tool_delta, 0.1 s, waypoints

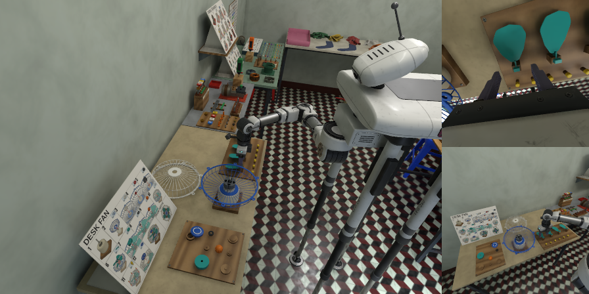R 161 974 1155, 2 100 0, 23 0 97, 64. Base. Camera 1044, 3 61 79, 100 -5 0

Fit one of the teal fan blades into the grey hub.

R499500502500500499460 B499500500
